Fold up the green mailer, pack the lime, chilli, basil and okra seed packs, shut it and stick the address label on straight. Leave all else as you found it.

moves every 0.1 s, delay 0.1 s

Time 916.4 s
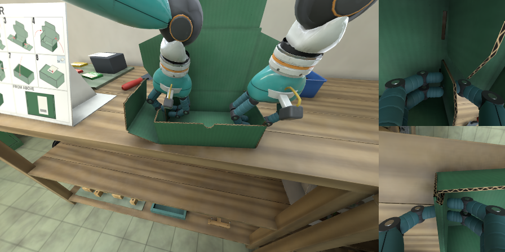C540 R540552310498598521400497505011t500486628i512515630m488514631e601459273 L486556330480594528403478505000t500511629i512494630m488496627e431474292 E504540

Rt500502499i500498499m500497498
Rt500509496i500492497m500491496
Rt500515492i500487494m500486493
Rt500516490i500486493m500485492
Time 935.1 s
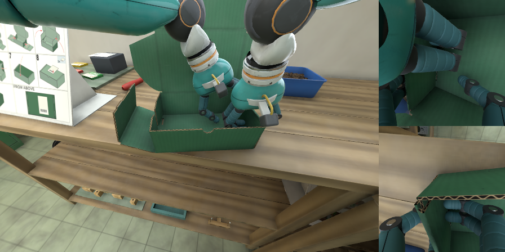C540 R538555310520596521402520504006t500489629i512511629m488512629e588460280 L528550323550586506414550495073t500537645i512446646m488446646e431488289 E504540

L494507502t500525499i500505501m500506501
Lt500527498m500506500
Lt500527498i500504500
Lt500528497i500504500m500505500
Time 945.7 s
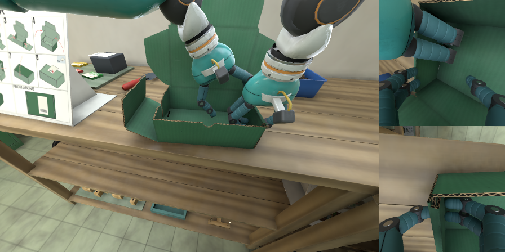C540 R539554310504598521400502506010t500485629i512512629m488511630e598460275 L528544323552585507415552495081t500551645i512450646m488454647e429486290 E504540

Li500514501m500490500
Lm500489499
hold
Rt500502499 Lm500489499
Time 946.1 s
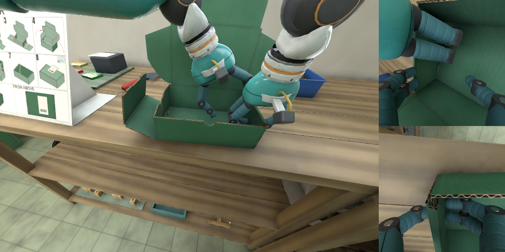C540 R539554310504598521400502506010t500485629i512512629m488511630e598460275 L528544323552585507415552495083t500551645i512448647m488452647e429486290 E504540

hold
Li500517500
L499511500
R499503500 L497513500i500518500m500489499
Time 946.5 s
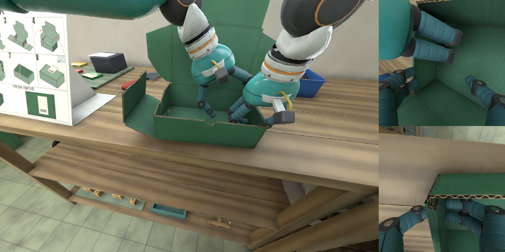C540 R539554310504598521400503506010t500485629i512512629m488511630e598460275 L528544323552585507415552495084t500551645i512448647m488451647e429486290 E504540

R499503500500500499500 L496516500i500519500
R500503500 L495517500i500521500
L496517500i500523501m500493500
Li500526501m500495500
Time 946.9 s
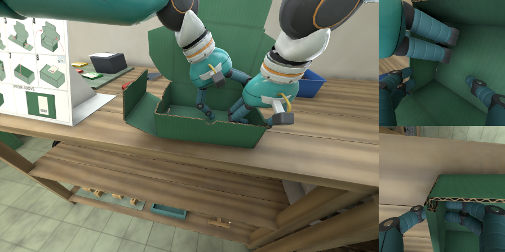C540 R540555310505598521400503506010t500485629i512512629m488511630e598461275 L527546324553584507416554495090t500551645i512442645m488445646e428487289 E504540

R499502501 Li500529501m500497500
Li500532501m500499500
Li500533500m500500501
Li500535500m500501500
Li500536500m500502500
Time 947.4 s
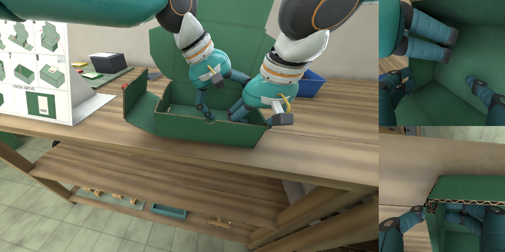C540 R540555310505598521400503506010t500485629i512512629m488511630e598461275 L527546324554584507416554495090t500551645i512441645m488445646e428488289 E504540

Li500537499m500502500
Li500538499
Li500539499m500502500
Li500539499
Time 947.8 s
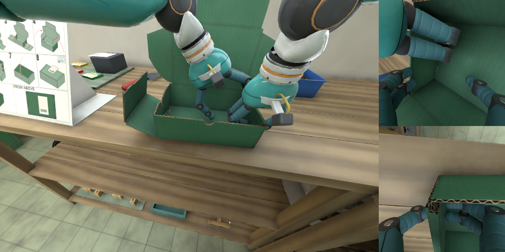C540 R539555310505598521400503506009t500486629i512512629m488511630e598461275 L527545324554584507416555495088t500551645i512444645m488448646e428488289 E504540

Li500539498m500501500
Li500539498
R501501501 L497517499i500539497
Rt500501500 Li500539497
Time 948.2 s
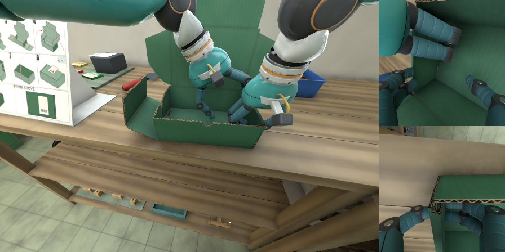C540 R539555310505598521400503506009t500486629i512512629m488511630e598461275 L527545324555583507417555495085t500551645i512447646m488450647e428488289 E504540

Li500540497
hold
Rt500500501i500499502m500501501 Li500540497
R501501501499500498500i500497501 Lm500498500
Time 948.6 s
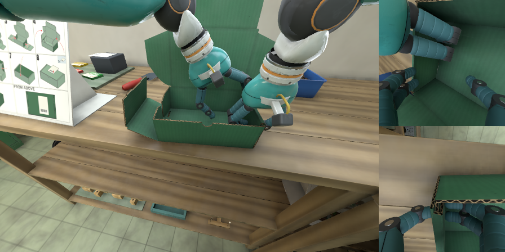C540 R539555310505598521400503506009t500486629i512513629m488511630e598461275 L527545324555583507417556495084t500551645i512448646m488451647e427488289 E504540

R501502501499500496500i500496501 L496517499
R500503501500500494500t500501500i500499500m500499500
R501503501500500494500t500508496i500495497m500494497 Lm500497500
R501503502500500496500t500513492i500491494m500490494
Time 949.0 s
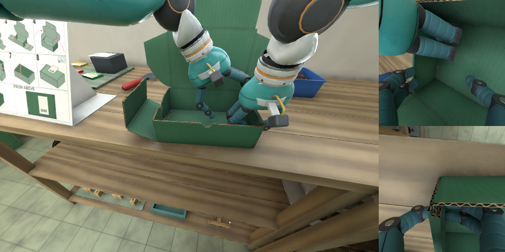C540 R540556310511597521401510506008t500486629i512511631m488512630e595461277 L527545324555583507417555495084t500551645i512448646m488451647e427488289 E504540

R501502502t500515490i500488492m500488493
Ri500488493
Rt500514491i500487493 Lm500496500
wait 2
R501500501500500503500t500509495i500492496m500493497 L500513499m500495500
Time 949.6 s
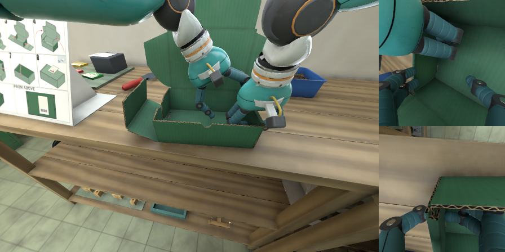C540 R540556310513597521401512506005t500489629i512511630m488510629e593461278 L527545324555583507417555495084t500551645i512448646m488451647e427488289 E504540

R501500501500500506500t500501499i500498499m500499499 L501508499
R501500502500499505500t500498500i500501500m500501500 L501508498
R500499502t500499500i500500499m500500499 L500509498
R500498501500500503500t500498500i500501500m500501500 L499508498m500492500
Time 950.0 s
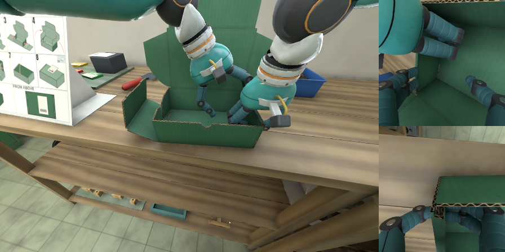C540 R539556310507598521400506506007t500488629i512512630m488511630e597461276 L528543324554584507416554495080t500551645i512453647m488454647e428486290 E504540

R500497501500500505500t500498500i500502500m500502500 L499504499i500532496m500491499
R500497500500500504500t500493501i500507500m500507500 L499497499i500530496m500493499
R500497500t500494500i500508500m500508500 L498492498i500525496m500501500
R500498500i500507500m500507500 L498495499i500517496m500503500
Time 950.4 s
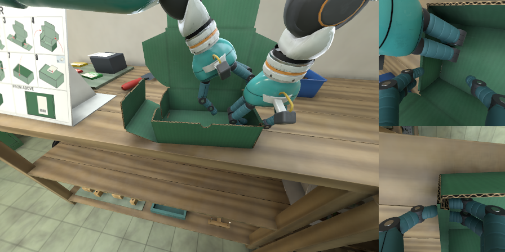C540 R539554310502598521400501506011t500486629i512514630m488513630e599461274 L528542324552585507415553494080t500551645i512461648m488447647e429485290 E504540

Rt500498500i500503500 Li500506498m500504500
R500501499i500499500m500501500 Li500478502
Li500471503
Rm500499500 Li500474502
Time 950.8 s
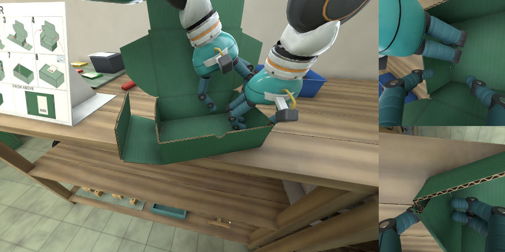C540 R539553310502598521400500506025t500480629i512521630m488522631e600460274 L528539323550586507414550494071t500551645i512477645m488449646e430483290 E504540

Rm500498500 Li500485500
Rt500503499i500499500 L500501500500501500500t500501500i500492499m500499500
R500501500499500501500t500508496i500495497m500494497 L500499501500504500500t500504500i500493499m500496500
R500500500499500502500t500514493i500490495m500490495 L500498503500507500500
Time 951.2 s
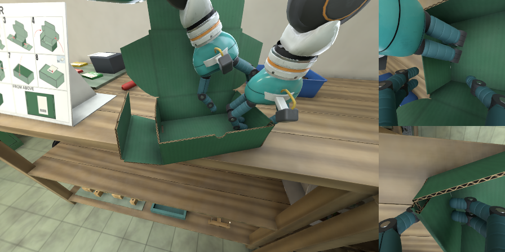C540 R539553310502598521400500506024t500480630i512519630m488521631e600460274 L528539323550587506414550495083t500551645i512451647m488450646e430483290 E504540

Rt500515491i500488494m500487493 L500499502i500496500
Rt500511494 L500501500499502500500t500497500i500503500m500503500
Rt500508497i500492497m500489496 L499502500
Rt500508498i500491497 L499503500
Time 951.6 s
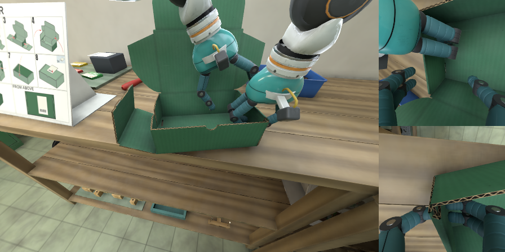C540 R539553310500598521400499506007t500490625i512512627m488515627e601460273 L528539324550587503413550501090t500554645i512446646m488447646e431483291 E504540

Rt500508497i500490496m500492498
Rt500510496i500488495m500491497
Ri500487494m500490496
Rt500511495i500487493
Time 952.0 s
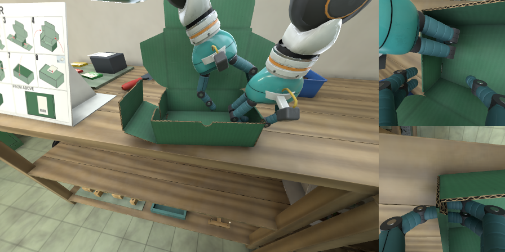C540 R539553310500598521400499506005t500490626i512512629m488512629e600460273 L528539324550587503413550501084t500551645i512450646m488450646e431483291 E504540

Rt500512494i500486492m500489495
hold
hold
hold
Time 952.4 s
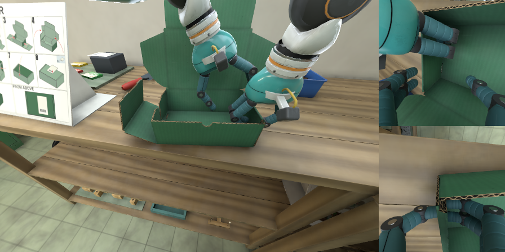C540 R539553310500598521400499506004t500490628i512511630m488512630e600460273 L528539324550587503413550501084t500551645i512450646m488450646e431483291 E504540

Ri500485490
hold
R500500499 L500500500
R500499499
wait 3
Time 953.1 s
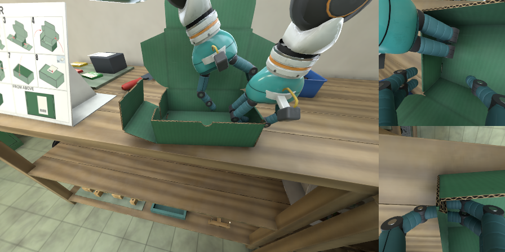C540 R539553309500598520400499506004t500490628i512511630m488512630e600460273 L528539324550587503413550501084t500551645i512450646m488450646e431483291 E504540

R500501500 L499506500501499500500
R500502500t500512494i500484489 L499511499501498500500
L499512499
L500510499
L500510500
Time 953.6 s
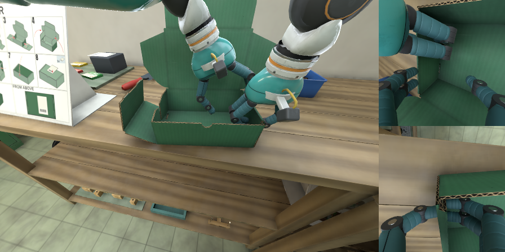C540 R539553309500598520400499506004t500490628i512511630m488512630e600460273 L527542324550587504413550500084t500551645i512450646m488450646e430485290 E504540

L499512500
R499500501500500499500 L498513500i500502501e501502500
Rt500509495i500488491m500492496 L497514500i500504501
R499499501500500499500t500503499i500496498m500497499 L497513500i500506501m500506501
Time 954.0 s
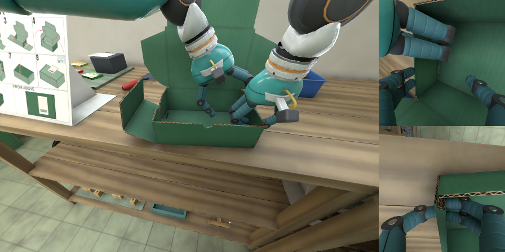C540 R539554310501598521400500506004t500490629i512511630m488511630e600461274 L528544324552585505414552500088t500551645i512446646m488446645e430486290 E504540

Rt500499500i500501500m500501500 L497512500i500509502m500509502
Rt500498500i500502500m500502500 Li500511502m500511502
Rt500498500i500502500m500502500 Li500513502m500513502
R500500501 Li500515502m500514502
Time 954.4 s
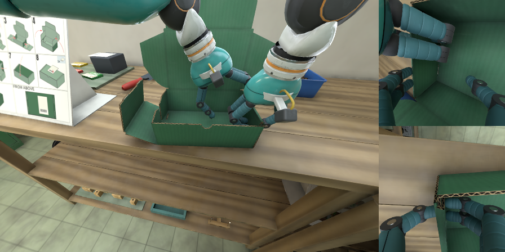C540 R539553310502598521400501506007t500489629i512512630m488512631e599460274 L528545324553585505415553500091t500551645i512443645m488443645e429487290 E504540

Rt500500499m500501499 Li500516502m500516503
Ri500500499 Li500517502m500517502
Li500518502m500518502
Li500518501m500518502
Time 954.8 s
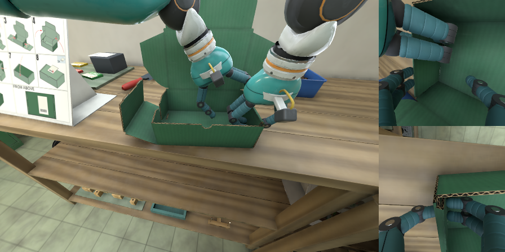C540 R539553310502598521400500506011t500487629i512514631m488515630e599460274 L528545324553584505416553500089t500551645i512445646m488445646e429487290 E504540

Li500518501m500519502
Li500519501
R500499502m500499500 Li500519501m500519501
Ri500499499 Li500519501m500520501
Li500519501
Li500520500m500520500
Lm500520500
L495510500i500520500m500520500
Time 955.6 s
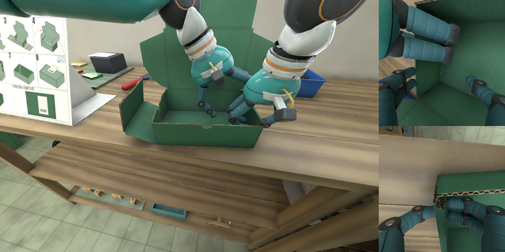C540 R539553310502598521400500506011t500487628i512514630m488515630e599460274 L528545324554584505416554500086t500551645i512448646m488448647e429487290 E504540

L495504500499498505500m500520500
Ri500499500m500499500 L495498499499498505500i500520500m500520500
L495494500i500516500
L496494500m500511500
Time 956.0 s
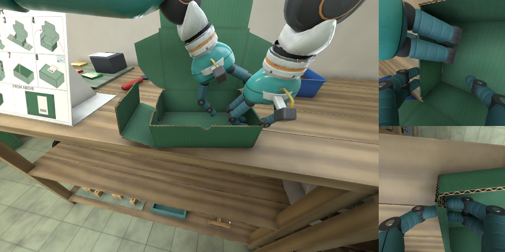C540 R539553310501598521400500506011t500487628i512514630m488516631e599460274 L528543324552585505415552499077t500551645i512456647m488457647e429485290 E504540

L497498500i500506500m500503500
L497503500i500501500m500499500
Rm500496498 L498508500i500498500m500495500
L498512500i500496500m500493500
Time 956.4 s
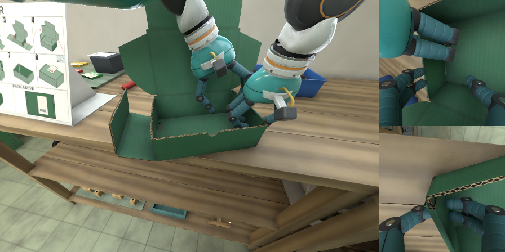C540 R539553310502598521400500506011t500487628i512513630m488516631e599460274 L527541324550586505414551498071t500551645i512462647m488464647e429484290 E504540

L498514500i500496500m500492500
L498515499i500497500m500493500
R501501500m500496497 L498514499i500499500m500495500
L497512500m500498500
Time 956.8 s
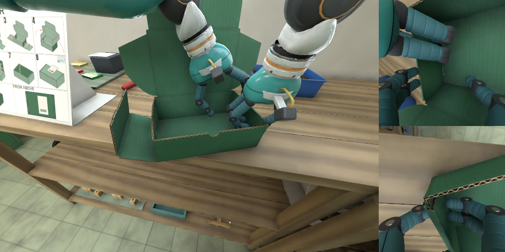C540 R539553310502598521400501506010t500487628i512513630m488516631e599460274 L527544324551586505414551498081t500551645i512452647m488454647e429486290 E504540

R502501500 L497508500m500499500
Li500507501
Rm500495497 Li500508501
Rt500501501i500497501m500498499 Li500509501
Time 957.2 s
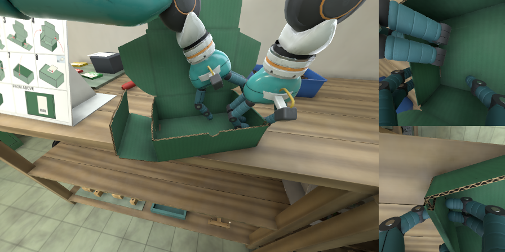C540 R539553310502598521400500505011t500487628i512513630m488516630e599460274 L526547324550586505414550498086t500551645i512446646m488449647e429487289 E504540

Rt500502499i500498499m500497498 Li500510501m500502500
Rt500507496i500494497m500492497 Li500511501
Rt500512492i500491494m500488494 Li500512501
Rt500512492i500490494m500486493 Li500512501
Rt500512492 Li500513501m500502501
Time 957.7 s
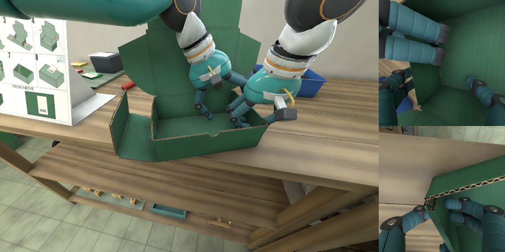C540 R539553310501598521400500505007t500490628i512511629m488516630e599460274 L526547324550586505414550498085t500551645i512447646m488449646e430487289 E504540

Rt500512493i500490495
Rt500511493 Li500513500m500502500
Ri500491495 Li500513500m500502500
Rt500510494m500487494 Li500514500m500502500
Rt500509494i500492496
Rt500510493i500491495m500486493
R502501500t500512492i500489494m500485492 L502500499i500514501
R503501500t500513492m500484492 L507496499m500501500
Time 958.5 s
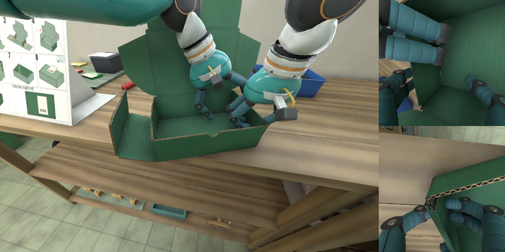C540 R539553310501598521400500505007t500490628i512511629m488516631e599460274 L527547324550586505414550498084t500551645i512449646m488451647e430487289 E504540

L509492499m500500499
Ri500488494 L508488499i500508500m500499500
L504483500500500500500i500504499
L498483500i500501499
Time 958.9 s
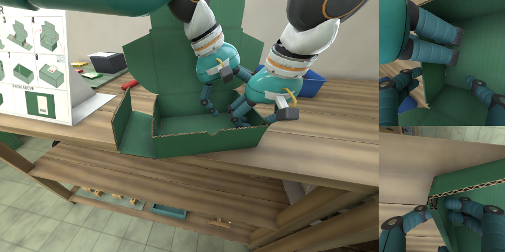C540 R539553310501598521400500505006t500490628i512511630m488515631e600460274 L530543323550587505413550498078t500551645i512460647m488451647e433485290 E504540

L493490501i500494500
Rt500511492i500489494m500490494 L491498501i500490500
Rt500510493i500490494m500492495 L493502500i500491500
Rm500491495 L497501500
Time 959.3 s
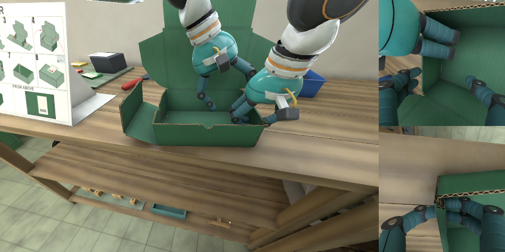C540 R540553310502598521400501506004t500490628i512511630m488512630e600460274 L527539324550587505413550498081t500551645i512454647m488450647e430483291 E504540

Rt500512492i500488493m500490494 Li500497500
Rt500513491m500489494
Rt500510494i500490495m500492496
Rt500508495i500491496m500493496
Rt500511493i500489494m500491495 L500501500
Rt500512492i500488493m500490494 L499505501500501500500
Rt500513491m500489494 L498509502499503500500
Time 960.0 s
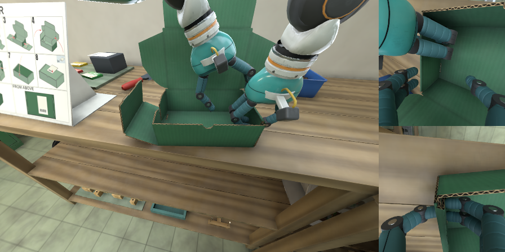C540 R540553310502598521400500506004t500490628i512511630m488512630e600460274 L527540324550587505413550498083t500551645i512450647m488450647e429483290 E504540

Rt500514491i500486493m500488494 L498510501
L499509500e500502499
L500509500e500501499
L499510500
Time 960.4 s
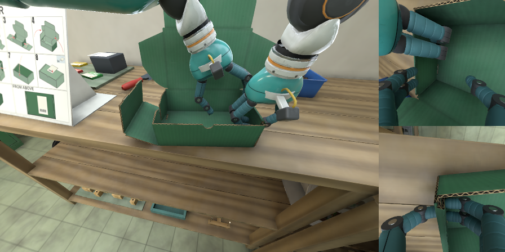C540 R540553310502598521400500506004t500490628i512511630m488512630e600460274 L526543324550586503414550500084t500551645i512450647m488450647e430485290 E504540

L499511500
L499512500m500502500
L499513500i500505501m500504500
L499514500i500507501m500506500
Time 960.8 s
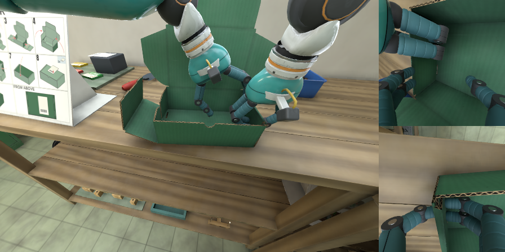C540 R540553310502598521400500506004t500490629i512511630m488512630e600460274 L526544324552585503415552500088t500551645i512445646m488446646e429486290 E504540

Li500509501
Li500511502m500510501
Li500513502m500511501
Li500514502m500512501
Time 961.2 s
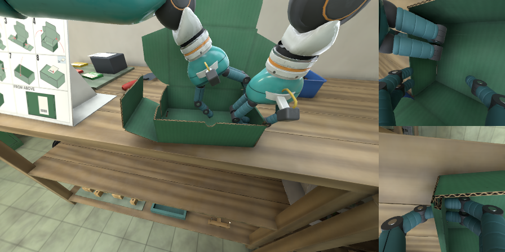C540 R540553310501598521400500506004t500490629i512511630m488512630e600460274 L526545324554584503416554500090t500551645i512443645m488444645e428487289 E504540

Rt500511493i500490494m500492495 Li500515503m500513502
R498501500500500499500t500504498i500496499m500497499 L499512500i500516503m500514502
R498502500500500498500t500499500i500501500m500501500 L499514500i500517503m500515502
Rt500498500i500502500m500502500 L498515500i500518502m500515501
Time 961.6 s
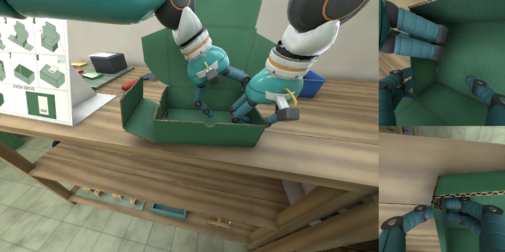C540 R540553310502598521400501506004t500490629i512511630m488511630e600460274 L526545324554584503416554501088t500551645i512445645m488446646e428487289 E504540

L498516500i500518502m500515501
Li500519502m500516501
Li500520502m500517501
Lm500518501
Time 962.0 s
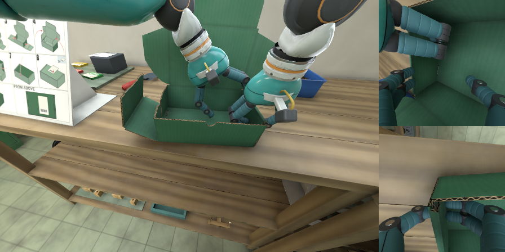C540 R540554310503598521400502506009t500487629i512512630m488513630e599461274 L527545325555584503416555501088t500551645i512445646m488446646e428488289 E504540

Rm500499500 Li500521502m500519500
Rt500502499 Li500521502m500519500
Li500522502m500519500
Lm500519500
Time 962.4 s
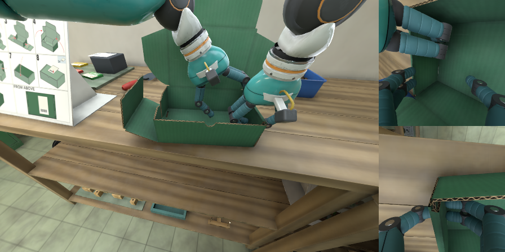C540 R540554310503598521400502506009t500487629i512513630m488513630e599461275 L527545325555583503417555501086t500551645i512447646m488448647e428488289 E504540

Li500521501m500519500
Rt500502499 Li500521501
Rt500503499 Li500521501
hold
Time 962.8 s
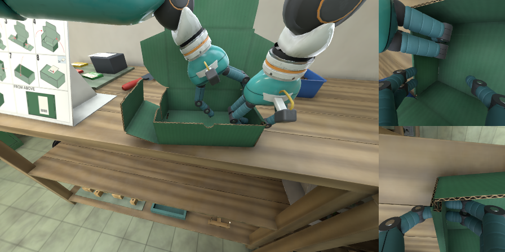C540 R540554310503598521400502506009t500487629i512513630m488513630e599461275 L527544325555583503417555501084t500551645i512449646m488450647e428488289 E504540

Lm500518499
R500501502500500498500 L497520499
R501502502500500497500 L497522499
R501503501500500497500 L497523499
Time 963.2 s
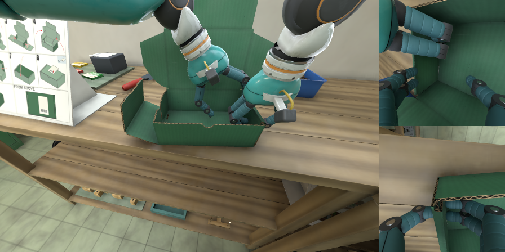C540 R540554310504598521400503506008t500488629i512513630m488513631e599461275 L527544325556583503417556501083t500551645i512450646m488450647e428488289 E504540

R501503501499500497500 L497524499499499508500
hold
R500502502500500499500 L496523499
Li500522501
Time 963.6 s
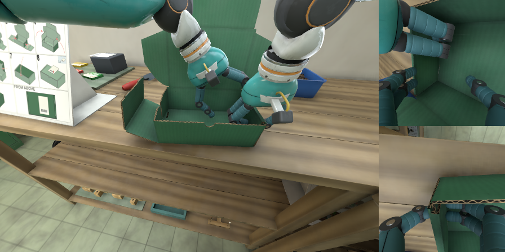C540 R540554310508598520400507506008t500488629i512513630m488513631e597461276 L527545325557582504418557501085t500551645i512449646m488449646e428489289 E504540

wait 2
Rt500500501 L496524499m500520499
Rt500502499i500497499m500497499 Li500523501
R500502501500500497500t500506497i500495498m500494497 L497525499
R500504502499500495500t500508495i500493497m500493497 L497525499
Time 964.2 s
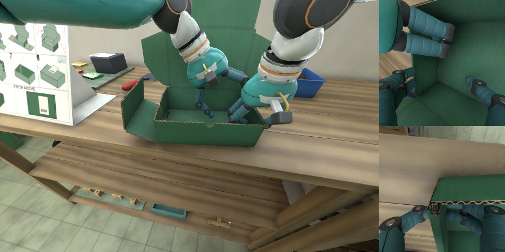C540 R540554310508598521400507506008t500488629i512513630m488513631e597461276 L527545325557582504418557501085t500551645i512448646m488448646e427489289 E504540

R500504502499500494500i500495497 L496525499i500524501
R500504501499500494500t500507496i500496498m500495498 Li500525501m500521499
R501505501 Lm500522499
Ri500496499m500496499e495499502 L497525499
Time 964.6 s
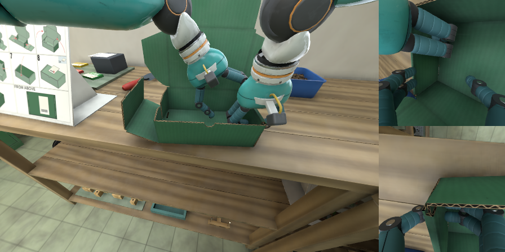C540 R540555310516597520401515506006t500488628i512511629m488511629e593461278 L527545325558582504418558501085t500551645i512448646m488448646e428489289 E504540

Li500526501
Lm500523499
hold
Li500527501
